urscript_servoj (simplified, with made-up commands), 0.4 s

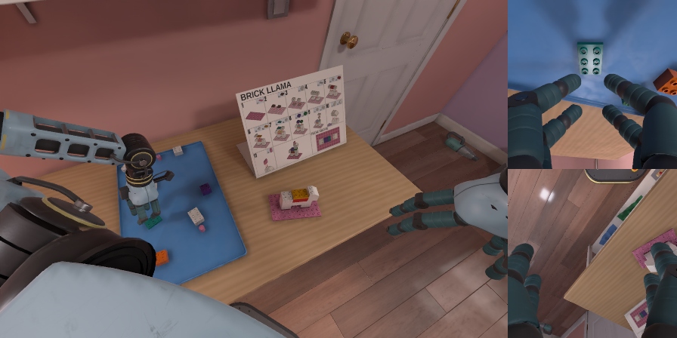R joints 101 53 -81 126 106 -100 -16, 360 -159 320, 0 0 -100, 0 100 0, 112, tips 19 -66 131, 19 66 131, -19 66 131, -19 -66 131. L joints 13 105 -55 122 -96 66 -83, 215 455 71, -32 10 -94, -31 -95 0, 22, tips 19 19 131, 19 -19 131, -19 -19 131, -19 19 131. Torso joints 730. Base. Camera 118 37 644, 54 30 -79, 48 -88 0
right: servoj([1.7671, 0.9298, -1.4192, 2.1918, 1.8503, -1.7504, -0.2753])
right: rq_move(0)
right: set_thumb([0.019, -0.066, 0.131])
right: set_index([0.019, 0.066, 0.131])
right: set_middle([-0.019, 0.066, 0.131])
right: set_ring([-0.019, -0.066, 0.131])
left: servoj([0.2284, 1.8372, -0.9638, 2.1319, -1.6826, 1.1545, -1.4489])
left: rq_move(206)
left: set_thumb([0.019, 0.019, 0.131])
left: set_index([0.019, -0.019, 0.131])
left: set_middle([-0.019, -0.019, 0.131])
left: set_ring([-0.019, 0.019, 0.131])
set_torso([0.730])
set_base([0.000, 0.000, 0.0000])

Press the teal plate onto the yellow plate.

left: servoj([0.2184, 1.8327, -0.9704, 2.1209, -1.6988, 1.1500, -1.4703])
set_base([0.000, 0.000, 0.0004])
